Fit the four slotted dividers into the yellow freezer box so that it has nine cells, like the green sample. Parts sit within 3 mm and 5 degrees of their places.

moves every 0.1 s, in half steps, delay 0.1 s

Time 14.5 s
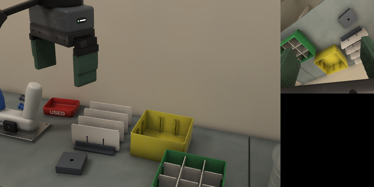C524 R471549378500600501424500564094e422508309

hold
B505500500
B518500500
B534500500
B544500500
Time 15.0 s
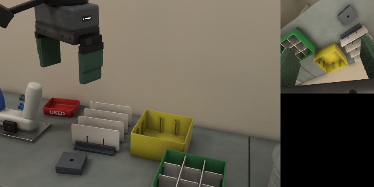C524 R476549383500600501423500564094e427508315

B546500500
B540500500
B528500500
hold
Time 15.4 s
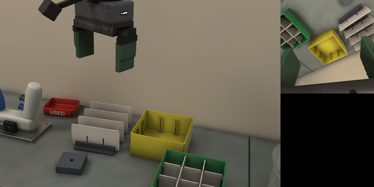C524 R488550397500600500424500564094e438508329

hold
hold
hold
hold
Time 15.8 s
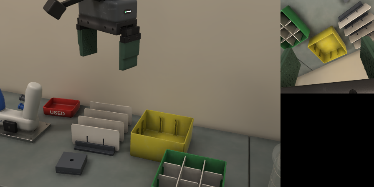C524 R488550397500600500424500564094e438508329

hold
hold
R501508507504486501460
R504518516507472502460
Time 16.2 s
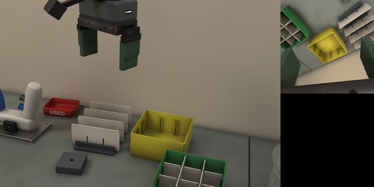C524 R487550398500600502421499561094e438508329

R508528523510458504460
R508534528513446504500
R509536530515442504460
R508536531514442506460
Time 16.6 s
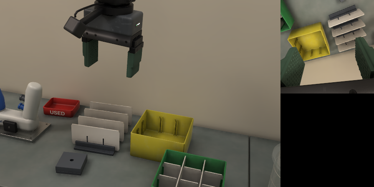C524 R489557403494599510404492527071e441509332

R509536530514442506460
R508536531515442504466
R507536530515442504500
R507538530515442504500
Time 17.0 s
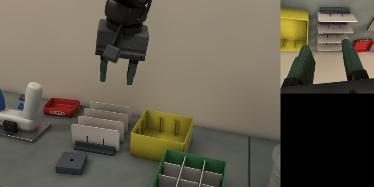C524 R491565410485598516402488482035e446511337

R508540528515442504500
R508540528514442503500
R508542528513440504500
R507546527514440506500
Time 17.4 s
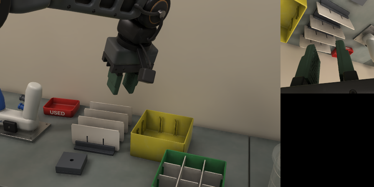C524 R493574417474595517421489440028e452514344

R507548527515442504500
R507548527515442504500
R507552527514442506500
R508552526513446504500
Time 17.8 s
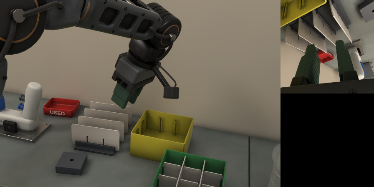C524 R494585423463592513456495411028e460520353

R507542518511456503500
R504528513508470503500
R503514506504486501500
R501504501503496500500
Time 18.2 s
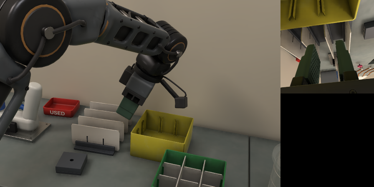C524 R496592426458591509479499402028e464525359

R500498500
hold
R499502501
R486510503
R474522505499500499488
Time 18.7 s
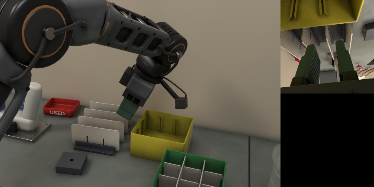C524 R495593426459591510479501402028e463525359

R472530505
R476532507
R483532505
R490528501
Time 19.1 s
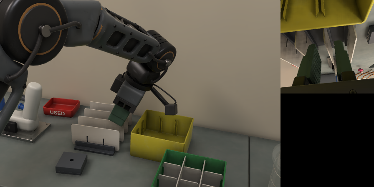C524 R489599428459591509479500402016e462525360

R494516500
hold
hold
R500498500500500500484
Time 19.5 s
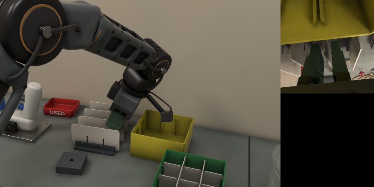C524 R488602428459591509479500402016e462525360

hold
hold
hold
hold
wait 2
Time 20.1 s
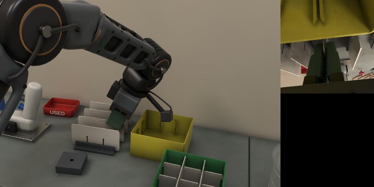C524 R488602428459591509479500402002e462525360

hold
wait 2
R500478500
R500454500
R503424500499500496500
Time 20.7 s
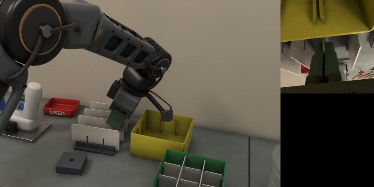C524 R488599428459591509479500402001e461524359

R507406502497500489500
R515414504492502469500
R525434506487502452500
R530448508484502443500
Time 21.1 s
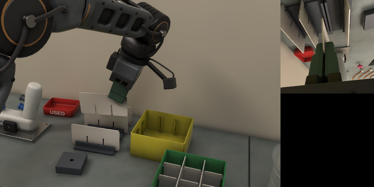C524 R491581428475597505478499403001e456520356

R531454506484502440500
R530462508485502439500
R530470508485502439500
R531480506484504440500
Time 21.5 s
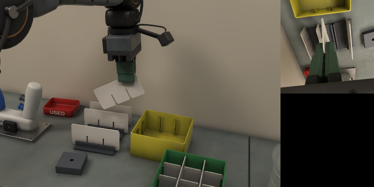C524 R497571430520598493475499403001e449519357

R530490508483504439500
R530500508483502439500
R527506508484502440500
R527510508484502440500
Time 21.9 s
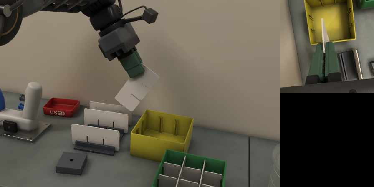C524 R504569431561577481472499404001e446521362

R524512507484502443500
R520510506488500453500
R514506503491500467500
R507502502495500483500
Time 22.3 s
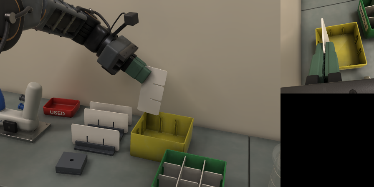C524 R509571433585546474470500405001e445525368

R501502501
hold
hold
R499512499
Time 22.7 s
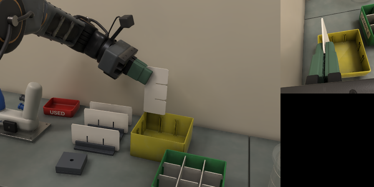C524 R509572433587542473470500405001e445525368

R497522497
R499526499
R499524499
R500526500
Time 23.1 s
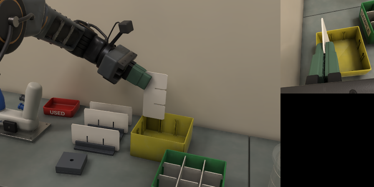C524 R509576432587542473470500405001e445526369

R500526500
R500528500
R500532500
R500536500
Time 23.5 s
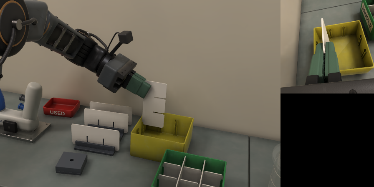C524 R509582432587542473470500405001e446528371

R500536500
R497530500
R497522500
R497510500
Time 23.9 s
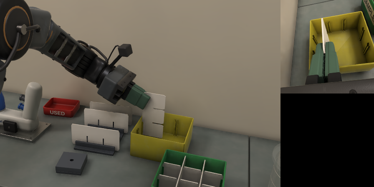C524 R508590432587542473470500405001e446530374

R500502500
hold
hold
R500500500500500500527
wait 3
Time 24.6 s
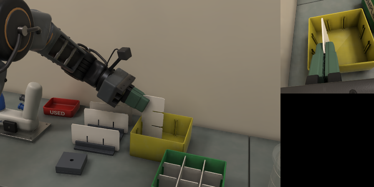C524 R508590433587542473470500405003e446530374

hold
hold
hold
hold
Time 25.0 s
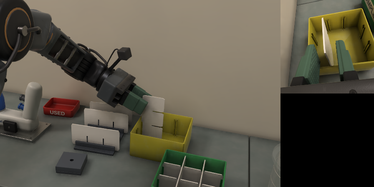C524 R508590433587542473470500405028e446530374

R501500499503500509500
R504498499508500523500
R509496497513502540500
R510496496516502557500
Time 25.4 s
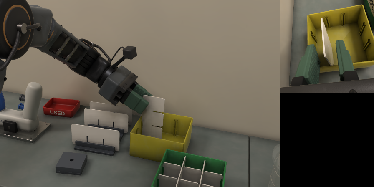C524 R509590432578557475470500405028e447528371

R511496495520500567500
R513496496523500570500
R513498496523500570500
R511500497522500568500
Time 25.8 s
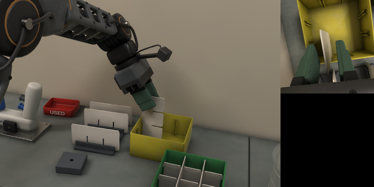C524 R512589431539591488470500405028e455525364

R511502497520500570500
R513502496521500571500
R516502496523500570500
R516502496523500570500
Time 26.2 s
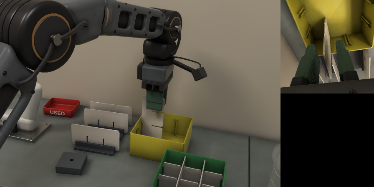C524 R515589430488599504470500405028e468531364

R513502496519500563500
R510500496515500547500
R504498499508500528500
R501500499504500513500
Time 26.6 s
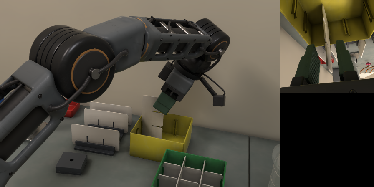C524 R518589430453587514471500404028e479541365

hold
R500500500
hold
hold
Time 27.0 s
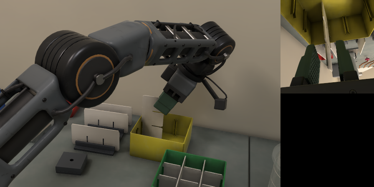C524 R518589430452586515471500404028e480542365

hold
R500508500501500507488
R500514500505500517500
R503518500507500524500
R500520500508500526500
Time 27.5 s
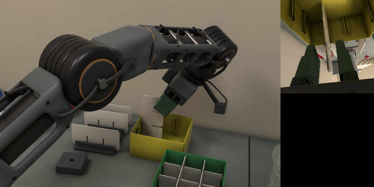C524 R518591430445582517471500404028e483546365

R500520500507500524500
R500514500507500518500
R501508499504500510500
R501502499
